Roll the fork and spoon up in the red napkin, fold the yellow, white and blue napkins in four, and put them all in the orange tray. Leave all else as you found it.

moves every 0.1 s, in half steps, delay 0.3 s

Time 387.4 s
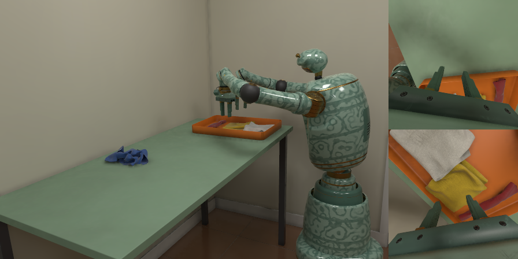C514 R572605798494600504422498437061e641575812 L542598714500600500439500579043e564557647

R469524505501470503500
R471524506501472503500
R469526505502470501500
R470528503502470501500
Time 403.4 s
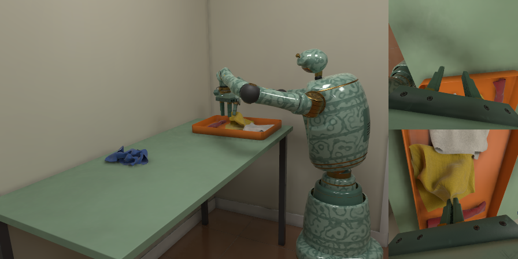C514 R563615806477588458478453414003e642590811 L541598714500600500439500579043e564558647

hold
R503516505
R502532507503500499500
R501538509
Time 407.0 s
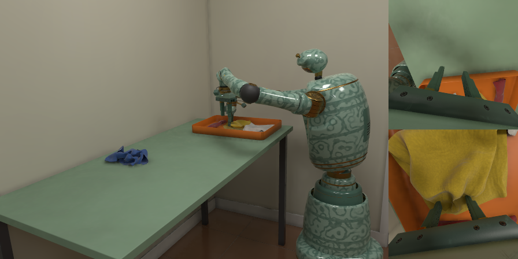C514 R555631803489599502471499404068e633589797 L542598714500600500439500579043e564558647

R505440497
R510428495
R514426494500500500503
R521430494
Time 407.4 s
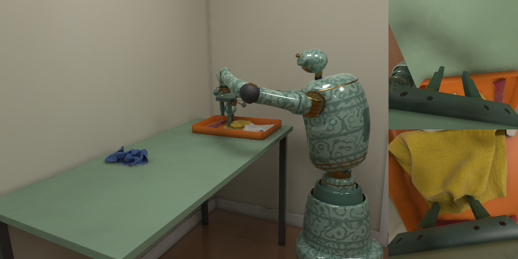C514 R556627803490599503470500405068e632587797 L541598715500600500439500579043e564558647

R525432493
R519458493
R509484499
R503498499
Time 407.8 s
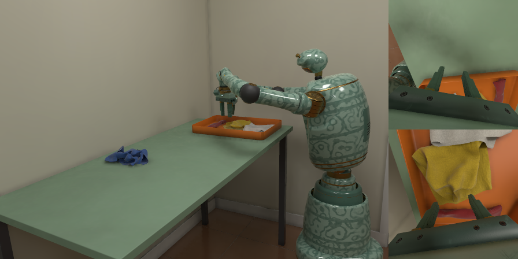C514 R559612802490599503470500405071e633582800 L541598714500600500439500579043e564558647

hold
hold
hold
R490516491500500500489
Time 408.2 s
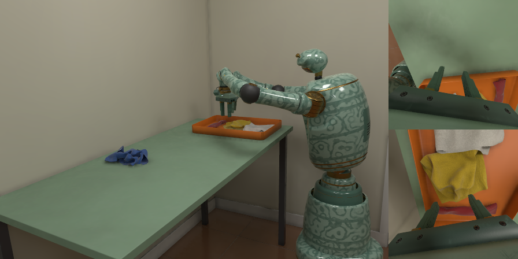C514 R561608801490599503470500405071e634581801 L541598714500600500439500579043e564558647

R478532483500500500478
R474542477
R474540477500500500489
R476538478
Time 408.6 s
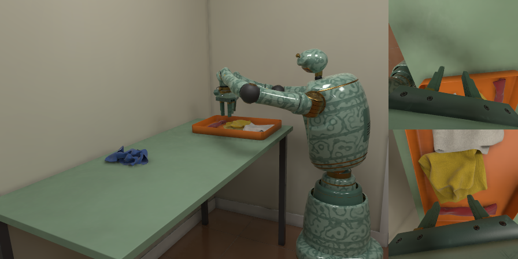C514 R558613799491600503470500405049e632582798 L541598714500600500439500579043e564558647

R477534480
R485522489501500503500
R495508496
hold
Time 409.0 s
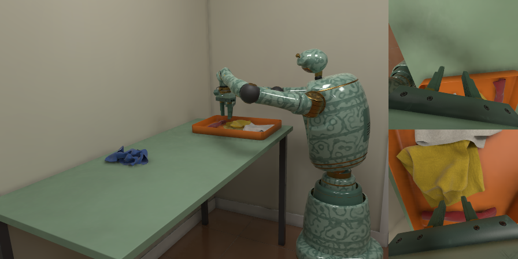C514 R553621795491600503470500405038e629582790 L541598714500600500439500579043e564558647

hold
R497510495
R492522491
R492528491
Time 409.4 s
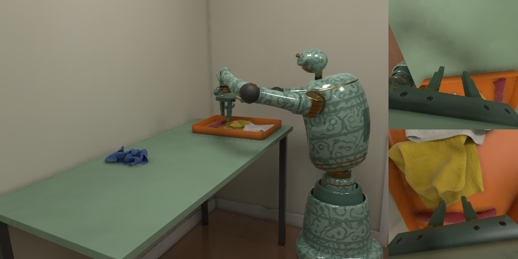C514 R552621795490599503470500405038e629582790 L542598714500600500439500579043e564558647

R495528496
R499530497
R501530498
R500522500
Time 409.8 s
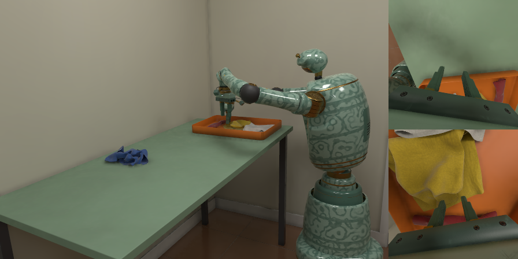C514 R551628794490599503470500405038e628584787 L541598714500600500439500579043e564558647

R500512500
R501506498
hold
R502502501
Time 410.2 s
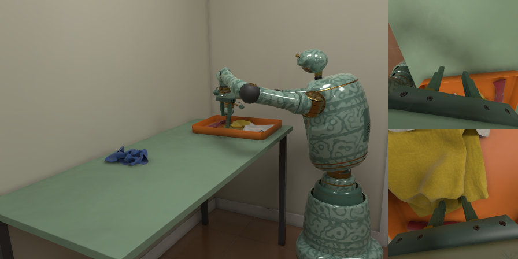C514 R550632794490599503470500405038e628586787 L541598714500600500439500579043e564558647

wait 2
R501502498498500499495
R500502494498500499490
R499502491
R498502493500500500495
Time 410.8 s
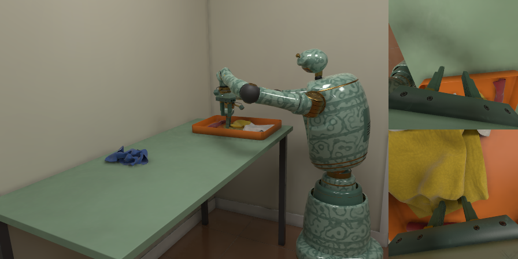C514 R551632793490599503470500405036e628586787 L542598714500600500439500579043e564558647

R500502494
R500502494500500500495
R500502494
R498502493500500500495
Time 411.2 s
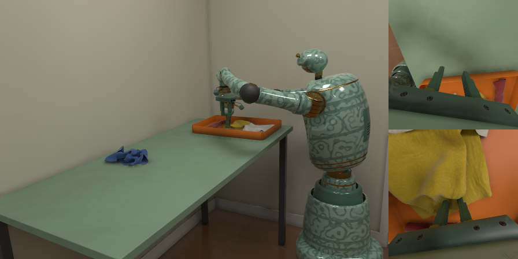C514 R550632792490599504470500405023e628586786 L542598714500600500439500579043e564558647

hold
R499502496497500501496
R499502496
hold
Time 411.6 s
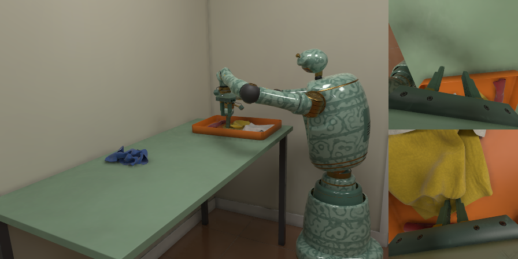C514 R550632791490599504470501405014e627585785 L542598714500600500439500579043e564558647

R501502496500500500495
hold
R501502498
hold
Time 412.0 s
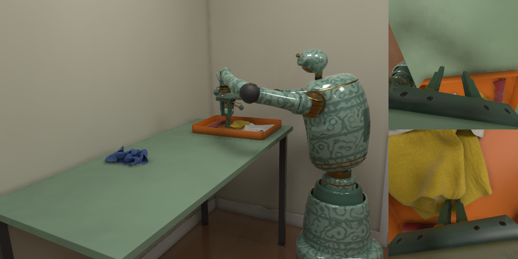C514 R550632791490599503470500405010e627586785 L542598714500600500439500579043e564558647

R501502498500500500495
hold
R501502498
hold
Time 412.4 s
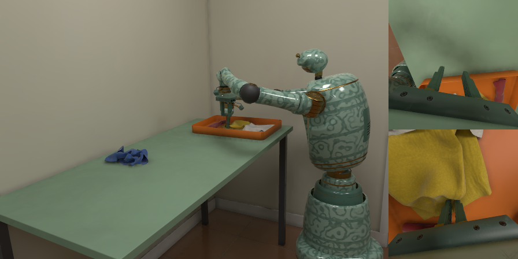C514 R550632790490599503470500405002e627586785 L542598714500600500439500579043e564558647

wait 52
R501494498
R499488496
R497482495
R499480496
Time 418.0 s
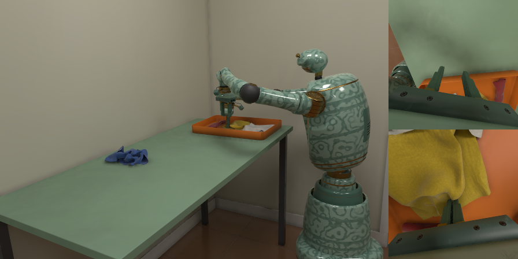C514 R549632790490599504470500405002e627585784 L542598714500600500439500579043e564558647

R501486498
hold
R500498500
hold
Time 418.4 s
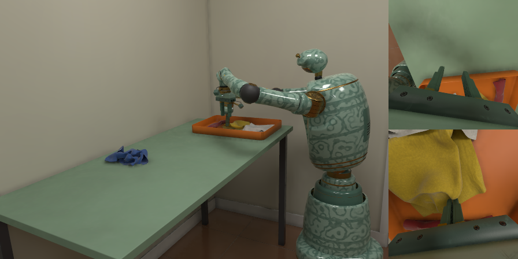C514 R549629789490599503470500404002e627583783 L542598714500600500439500579043e564558647

hold
hold
hold
R497498491499496502500
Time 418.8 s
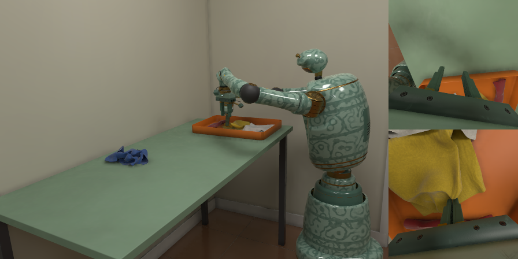C514 R549629789490599503470500405002e627582783 L541598714500600500439500579043e564558647

R493496483501490504500
R490496480502488507500
R491498482502488507500
R491498481500488506500
R491500481501490504500
R494500479501490504500
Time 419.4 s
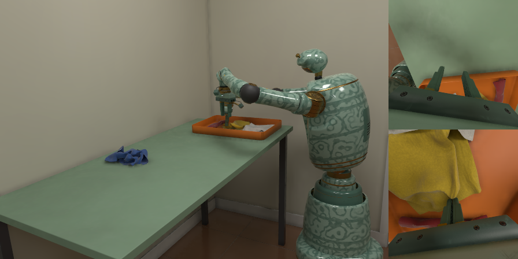C514 R547628786486599504476500403002e627584783 L541598714500600500439500579043e564558647

R496502480501490504500
R498504480499490504500e503506505
R499504483499492502500
R499500489
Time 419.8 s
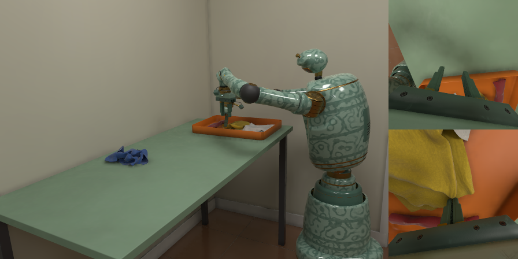C514 R545629782482598503485500401002e627586783 L541598714500600500439500579043e564558647

hold
hold
R503498499
hold
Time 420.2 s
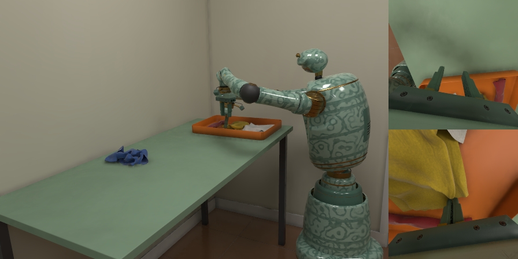C514 R545629779481598502489500401002e627586783 L541598714500600500439500579043e564558647

hold
R508474502501510498500 L501498503500502500500
R515452505501520498500 L501500504500504500500
R521444507499526497500 L502500507500506500500
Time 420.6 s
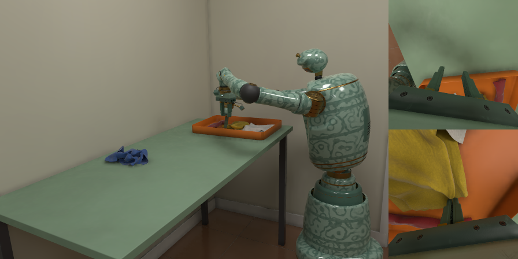C514 R545629779481598502489500401002e627586783 L542598714500600500439500579043e564558647

R522454509499528496500 L503500509500506500500
R522462511499530496500 L502502513500506500500
R525470514499532497500 L502502515500506500500
R528474519499532497500 L503502518500506500500
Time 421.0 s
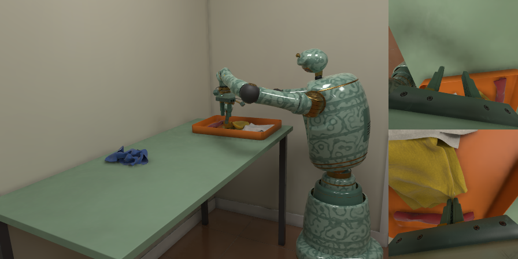C514 R549620780484599504472500404002e627583786 L542598716500600500442500582043e563558648

R529476522499532497500 L504504520500506500500
R529478522499532497500 L504506526499510502500
R529482522499534497500 L506510535499514504500
R530484524499534497500 L506514548498518506500
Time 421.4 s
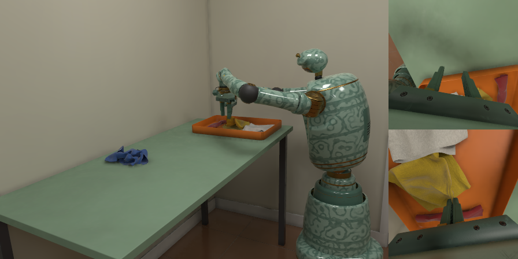C514 R553614784487599506453499412002e629583791 L542599719500600500445500584043e563558652

R532486525499534497500 L507518557498518506500
R530490524499534497500 L509522566498518506500
R528492524497534497500 L511522566499518504500
R529496522497534497500 L511524564499518504500
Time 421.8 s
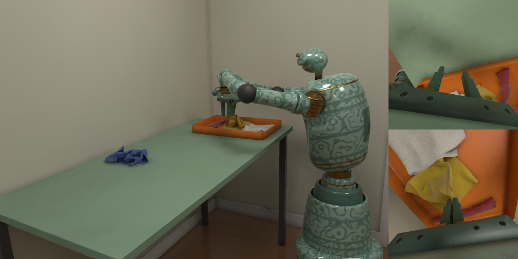C514 R560611788490599508433499426002e632582797 L543601728498600499455500589043e562560661

R527498521497534497500 L509522559498518506500
R527500521496536499500 L508522553500516506500
R527500521494536498500 L510522549501512504500
R528500519494536498500 L510522547501512504500
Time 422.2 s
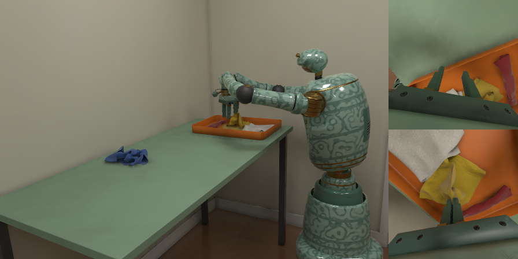C514 R565610793494600508417499444002e636580804 L545607741495600497467501594043e562563674

R528500519496536499500 L511522545501512504500
R527502521496536499500 L510522543501512504500
R525504520494534498500 L508520540501512504497
R526506523494534498500 L508522540499514504500
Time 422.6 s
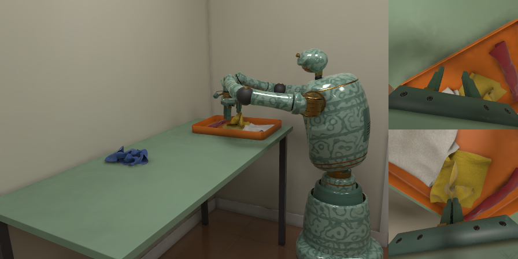C514 R572610798497600505404499471002e640579810 L547612753491600498477500597043e564567683

R527508521496536499500 L509522538499512504500
R525510520496536499500 L509524537501512504500
R522512517496532501500 L509520532501512504500
R515508511498520499500 L507514519
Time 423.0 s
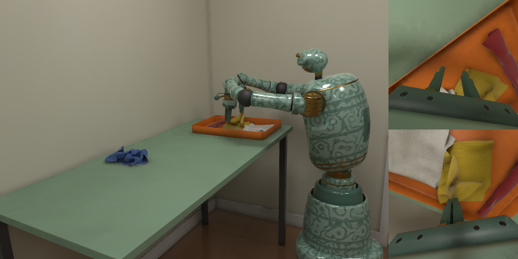C514 R576612802499600502400499493002e645578816 L548616761489599498486501599040e567571692

R507502504498508499500 L504504508
hold
hold
hold
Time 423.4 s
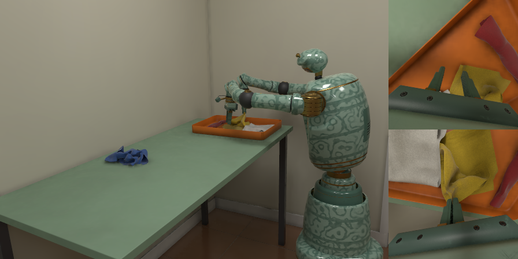C514 R580614806500600500401500513002e649578820 L550620766487599498492501600040e569573696

hold
L504508514500506500497
L506516527500510500500
L509524532499510502500
L506524527501510503497
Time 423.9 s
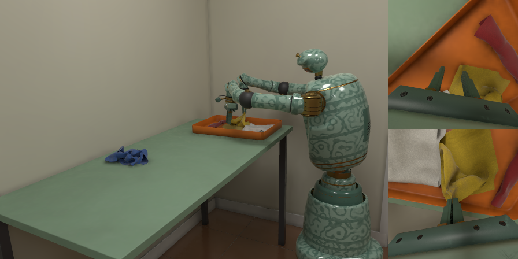C514 R580614806500600500401500513002e648578820 L550620767487599499492500600040e569574697

L505524518502512501500
L503526511500512500500
L501530504
L500530500
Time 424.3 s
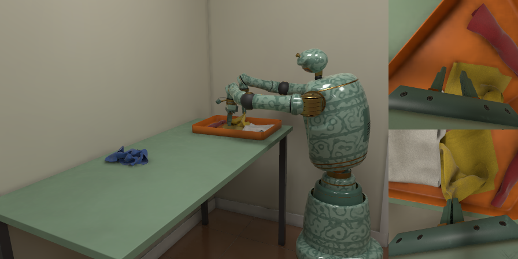C514 R580614806500600500401500513002e648578820 L551625773486599500500500600034e572577702

L503524499
L503512499
L502506501
hold
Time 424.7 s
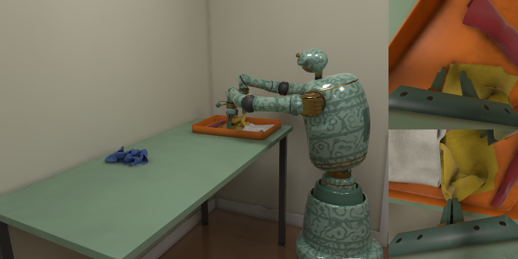C514 R580614806500600500401500513002e648578820 L551632774486599500504501600034e572581702

L501500498
L501500498
hold
hold
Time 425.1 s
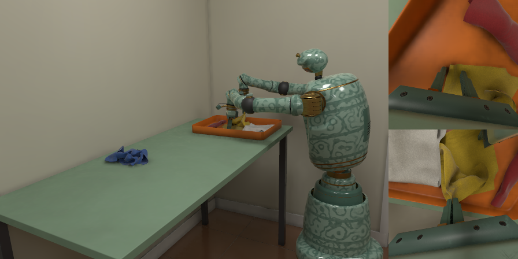C514 R580614806500600500401500513002e648578820 L551633774486599500504500600034e573582702

hold
L501502498
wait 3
L501502496500500500495
L500502494500500500490
